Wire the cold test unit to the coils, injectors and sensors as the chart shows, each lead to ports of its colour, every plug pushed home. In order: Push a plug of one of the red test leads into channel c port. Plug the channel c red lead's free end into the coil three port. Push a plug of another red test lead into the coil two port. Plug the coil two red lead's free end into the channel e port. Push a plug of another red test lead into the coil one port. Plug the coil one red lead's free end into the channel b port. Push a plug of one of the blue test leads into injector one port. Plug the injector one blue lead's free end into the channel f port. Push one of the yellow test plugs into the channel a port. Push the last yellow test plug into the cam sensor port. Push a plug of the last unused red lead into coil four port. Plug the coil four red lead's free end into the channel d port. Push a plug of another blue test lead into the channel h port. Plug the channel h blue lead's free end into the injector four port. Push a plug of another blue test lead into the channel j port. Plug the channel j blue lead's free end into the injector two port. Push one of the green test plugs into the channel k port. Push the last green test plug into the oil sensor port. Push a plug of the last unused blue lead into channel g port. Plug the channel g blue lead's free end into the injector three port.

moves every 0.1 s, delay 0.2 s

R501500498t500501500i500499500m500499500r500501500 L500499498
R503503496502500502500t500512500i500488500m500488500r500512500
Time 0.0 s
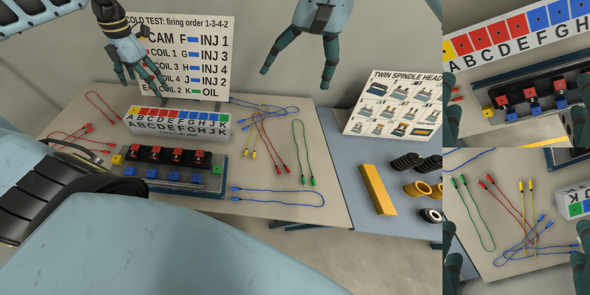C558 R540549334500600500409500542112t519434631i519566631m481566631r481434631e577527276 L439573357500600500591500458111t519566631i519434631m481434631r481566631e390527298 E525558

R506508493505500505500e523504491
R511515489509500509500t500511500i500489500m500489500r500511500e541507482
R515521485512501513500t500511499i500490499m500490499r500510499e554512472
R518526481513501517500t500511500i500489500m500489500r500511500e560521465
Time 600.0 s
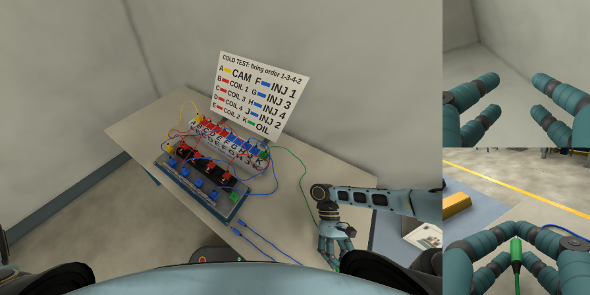C552 R592650252502534406400500498000t519495630i519505630m481512632r481488631e618569268 L392488344512425565547562563030t519523631i519476631m481476631r481523631e381585256 E498552

R495494501502500499500
R489487504505500497500
R480482510510500494500
R472481514514501492500
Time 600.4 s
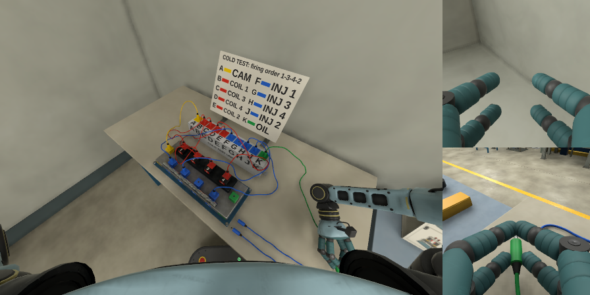C552 R590648252502536407400501498000t519495630i519505630m481512632r481488631e618568267 L392488344512425565547562563030t519523631i519476631m481476631r481523631e380585256 E498552

R464483518517502491500
R460485520519503490500
R457486521520504490500
R456487522521504490500
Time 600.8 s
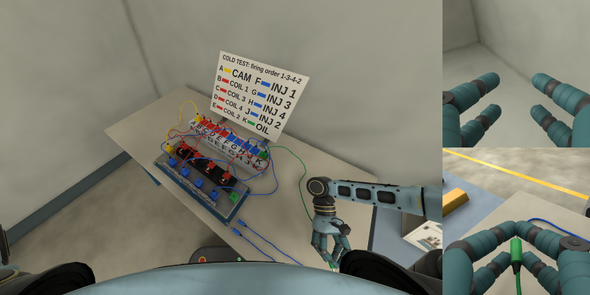C552 R581643257506550414401510500000t519495630i519505630m481512632r481488631e619564266 L392488344512425565547562563030t519523631i519476631m481476631r481523631e381585256 E498552

R456487522522505491500e493495517
R456488522522505491500
R457488522522506492500
R457488522522506493500
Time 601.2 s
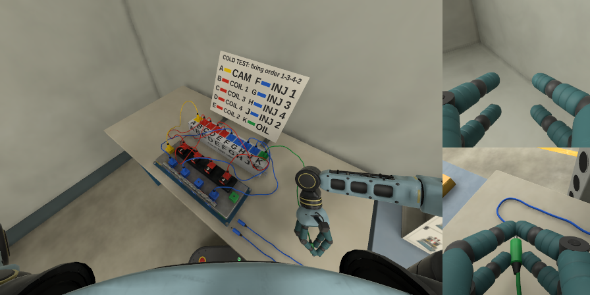C552 R565639267510571430403523509000t519495630i519505630m481512632r481488631e617563272 L392488344512425565547562563030t519523631i519476631m481476631r481523631e381585256 E498552

R456489523523507494500
R456489523523507494500
R456489523523508494500
R457489523523508495500e471497535
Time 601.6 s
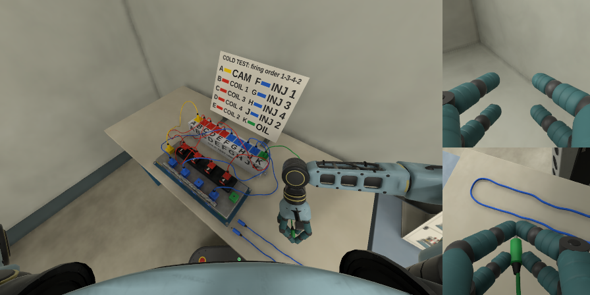C552 R552636274513584448406527520000t519495630i519505630m481512632r481488631e612563281 L392488344512425565547562563030t519523631i519476631m481476631r481523631e381585256 E498552

R457490523523508496500
R457490523523508497500
R457490523523508497500
R457490524523508498500
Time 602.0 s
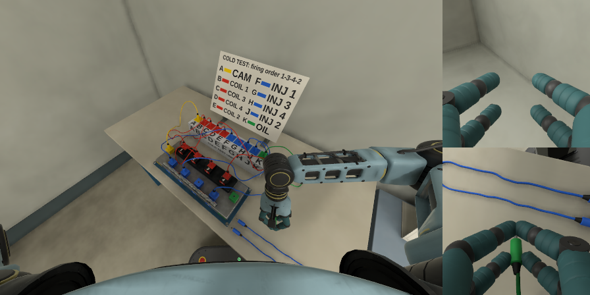C552 R536633284516595473411525538000t519495630i519505630m481512632r481488631e602562293 L392488344512425565547562563030t519523631i519476631m481476631r481523631e381585256 E498552

R457490524523509499500
R457490525523509500500
R458491524523508500500
R461492523522507501500e454494518
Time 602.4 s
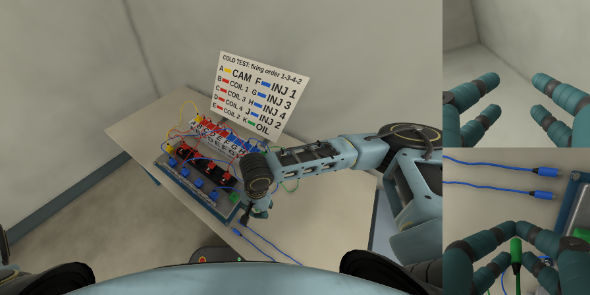C552 R523630292517598494415517550000t519495630i519505630m481512632r481488631e587562303 L392488344512425565547562563030t519523631i519476631m481476631r481523631e381585256 E498552

R467495519519506501500
R475497515515505501500
R486499509509503501500
R494500504
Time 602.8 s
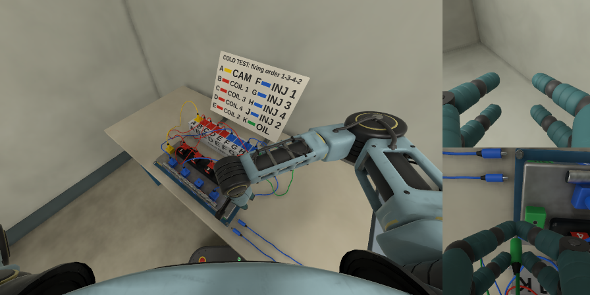C552 R510627301518597518420503560000t519495630i519505630m481512632r481488631e573561308 L392488344512425565547562563030t519523631i519476631m481476631r481523631e381585256 E498552

hold
hold
hold
hold
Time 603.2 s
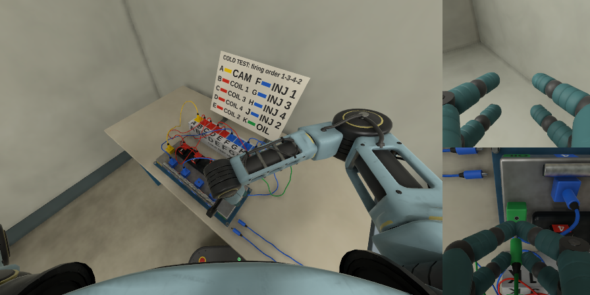C552 R508627302517596521421501561000t519495630i519505630m481512632r481488631e571561309 L392488344512425565547562563030t519523631i519476631m481476631r481523631e381585256 E498552

hold
hold
R502499499
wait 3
R502508500501502501500t500516491i500476484m500470482r500530482
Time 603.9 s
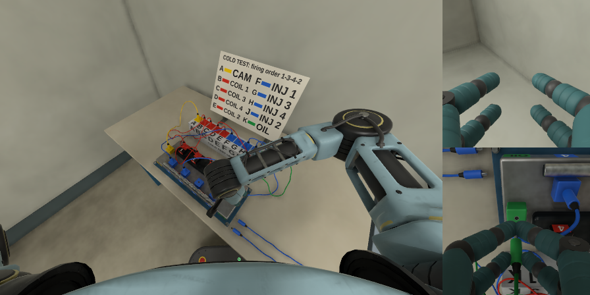C552 R508627302517596521421501561000t519495630i519505630m481512632r481488631e572561308 L392488344512425565547562563030t519523631i519476631m481476631r481523631e381585256 E498552

R502515501501504501500t500524484i500465472m500459469r500541469
R503521502502506501500t500525483i500463470m500457467r500543467
R503522501502506501500t500525483i500464470m500458467
R502519501i500464469r500542467
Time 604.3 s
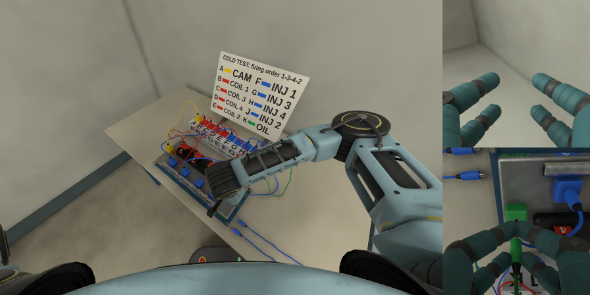C552 R508631302517596521423499564000t519496629i519505629m481511631r481489631e572563308 L392488344512425565547562563030t519523631i519476631m481476631r481523631e381585256 E498552

R501515500
R501511499
R501508499500500501500
hold
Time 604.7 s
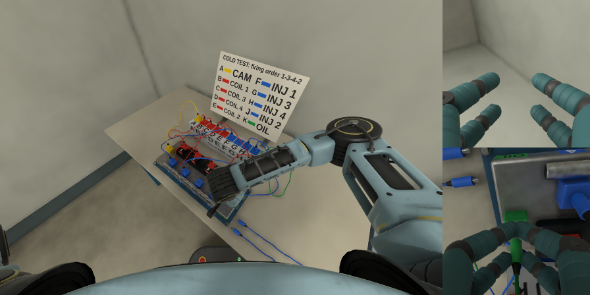C552 R509637303518596522426498567000t519496629i519505629m481511631r481489631e571566308 L392488344512425565547562563030t519523631i519476631m481476631r481523631e381585256 E498552

hold
hold
hold
R501500499
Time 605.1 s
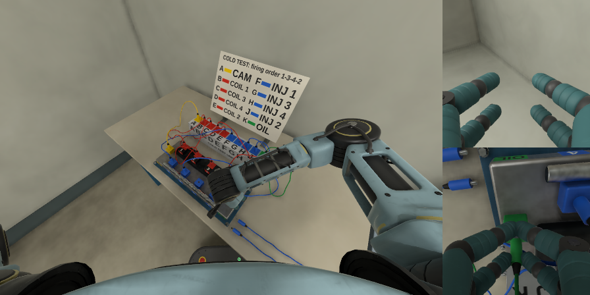C552 R509638303517596522426498567000t519496629i519505629m481511631r481489631e571566307 L392488344512425565547562563030t519523631i519476631m481476631r481523631e381585256 E498552

hold
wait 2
R501502498
R500504498
R500507498
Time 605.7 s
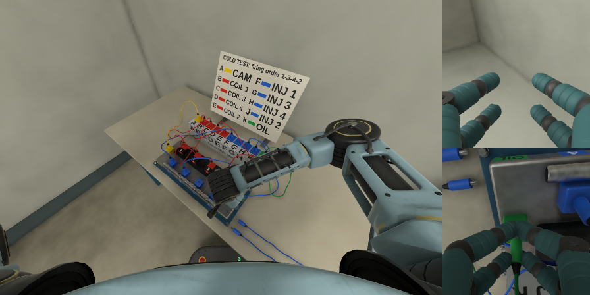C552 R509638303517596522426498567000t519496629i519505629m481511631r481489631e571566307 L392488344512425565547562563030t519523631i519476631m481476631r481523631e381585256 E498552

R500509498
R500511498
R501512498
R501511499m500458467
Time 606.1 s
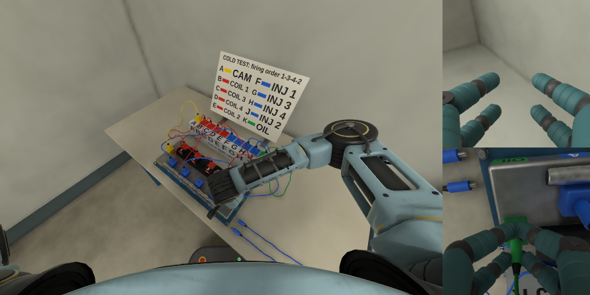C552 R508640303517596523425498567000t519496629i519505629m481511631r481489631e570568308 L392488344512425565547562563030t519523631i519476631m481476631r481523631e381585256 E498552

hold
hold
hold
hold
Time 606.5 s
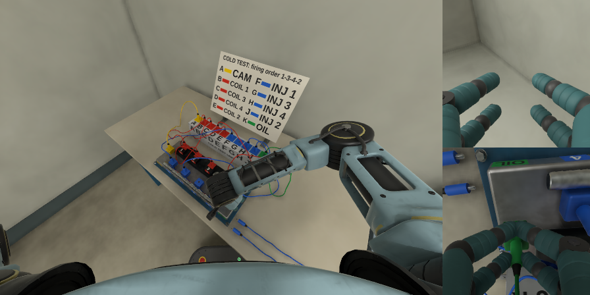C552 R508641303518596523425498567000t519496629i519505629m481511631r481489631e570568308 L392488344512425565547562563030t519523631i519476631m481476631r481523631e381585256 E498552

R502501499
R502496499
R502496499
R502496499
hold
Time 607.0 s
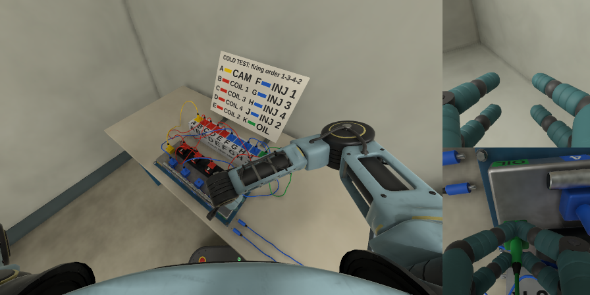C552 R508640302517596522425498567000t519496629i519505629m481511631r481489631e571568307 L392488344512425565547562563030t519523631i519476631m481476631r481523631e381585256 E498552

hold
hold
hold
hold
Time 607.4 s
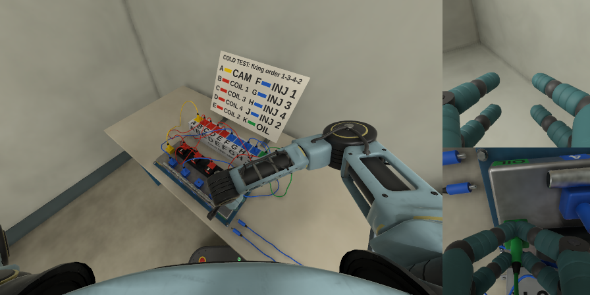C552 R508640302517596522425498567000t519496629i519505629m481511631r481489631e571568307 L392488344512425565547562563030t519523631i519476631m481476631r481523631e381585255 E498552

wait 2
Rt500519487i500469477m500463474r500536474
Rt500503496i500490492m500483490r500517490
Rt500486502i500512501m500505499r500494499
Rt500482502i500518502m500511500r500488500
Rm500512500r500487500
Rt500492501m500511500r500491501
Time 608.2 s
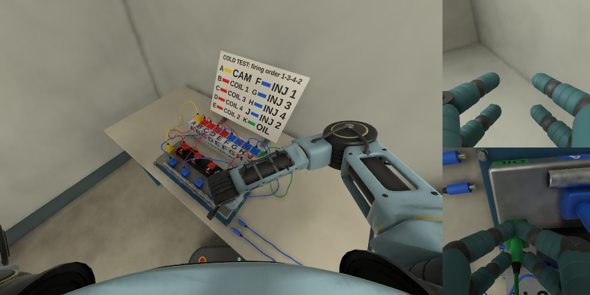C552 R508640302517596522426498567003t519489629i519508629m481514631r481486630e571568307 L392488344512425565547562563030t519523631i519476631m481476631r481523631e381585255 E498552

Rm500506500r500497500
hold
R499492496
R496481492i500501500e494491503
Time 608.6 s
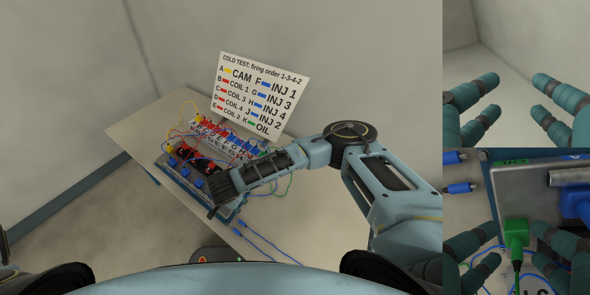C552 R508640302517596522426498567029t519477631i519522631m481525631r481476631e571568307 L392488344512425565547562563030t519523631i519476631m481476631r481523631e381585256 E498552

R492467489e492485505
R490456487499499501500m500499500e492482505
R488454486496498502500e494483504
R487459485492497503500m500498500
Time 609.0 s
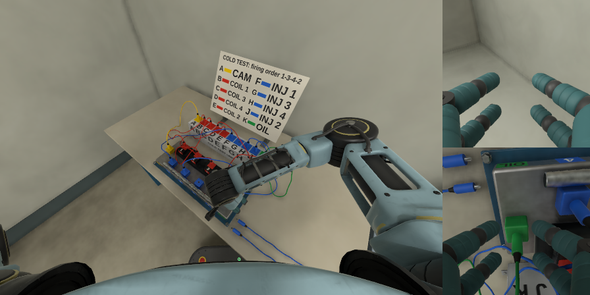C552 R506633300517596522426498567029t519477631i519523631m481525631r481477631e569564309 L392488344512425565547562563030t519523631i519476631m481476631r481523631e381585256 E498552

R483469484487496506500
R480479482483495508500
R478487482480496510500
R479491482479498511500
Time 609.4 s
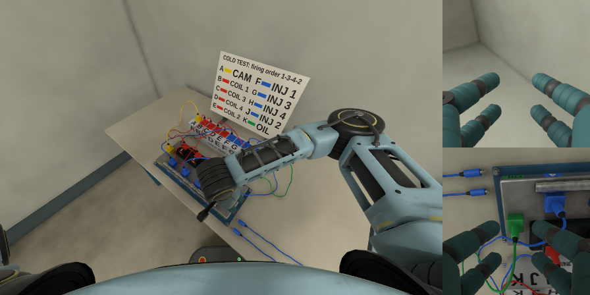C552 R501620295511599513423500564030t519477631i519523631m481523631r481477631e568561309 L392488344512425565547562563030t519523631i519476631m481476631r481523631e381585256 E498552

R482493484479502511500
R485493485479504512500
R490493488480507512500
R494493491481510512500
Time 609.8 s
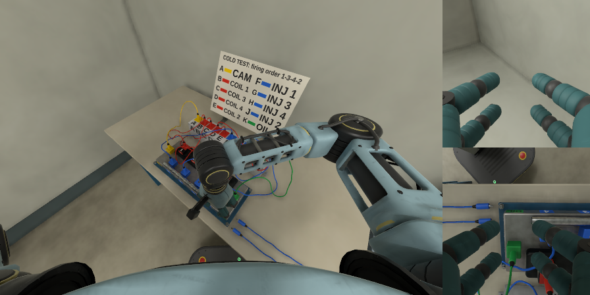C552 R494617289499599489422506562030t519477631i519523631m481523631r481477631e570566308 L392488344512425565547562563030t519523631i519476631m481476631r481523631e381585256 E498552

R500494494482513512500
R504496496483514512500
R509497498485515513500
R513499500487517513500
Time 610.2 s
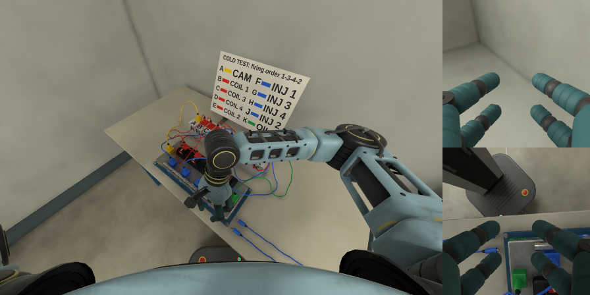C552 R491614286483593469429510569030t519477631i519523631m481523631r481477631e578571304 L392488344512425565547562563030t519523631i519476631m481476631r481523631e381585256 E498552

R518500502489518513500
R522502504490519513500
R526502506491519513500
R529503507493519514500
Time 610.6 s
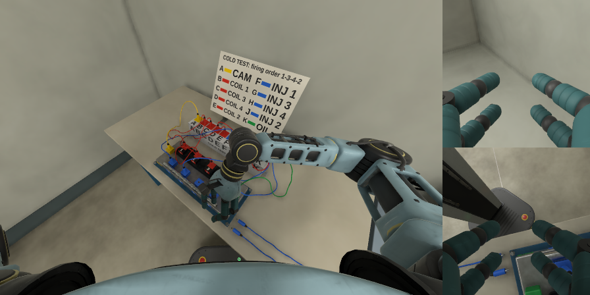C552 R495614286460583461444511582030t519477631i519523631m481523631r481477631e593576295 L392488344512425565547562563030t519523631i519476631m481476631r481523631e381585256 E498552

R532503508494518515500
R534503508495518515500
R537505507496518516500
R539507505498518517500
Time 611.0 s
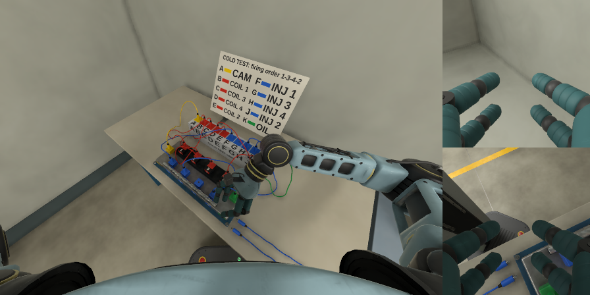C552 R503614289441573465459510591030t519477631i519523631m481523631r481477631e610575279 L392488344512425565547562563030t519523631i519476631m481476631r481523631e381585256 E498552

R540513502499518517500
R541519500500517517500
R540525498501516517500
R538528498502516517500
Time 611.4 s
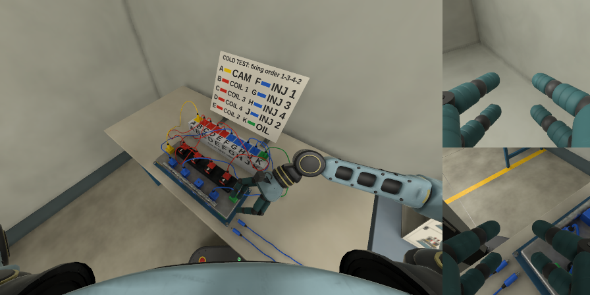C552 R516617291422558478477506597030t519477631i519523631m481523631r481477631e621566259 L392488344512425565547562563030t519523631i519476631m481476631r481523631e381585256 E498552

R534527499503514516500
R528523499503512513500
R519516499502508509500
hold
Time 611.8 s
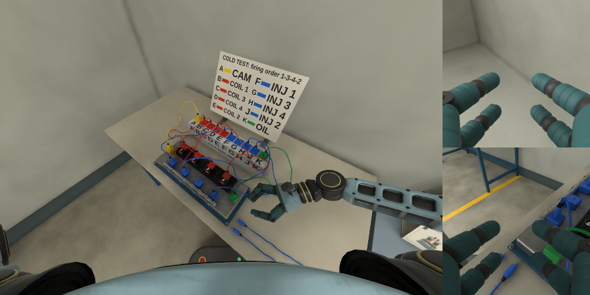C552 R529626291408540495495501600030t519477631i519523631m481523631r481477631e624560251 L392488344512425565547562563030t519523631i519476631m481476631r481523631e381585256 E498552

hold
hold
hold
hold
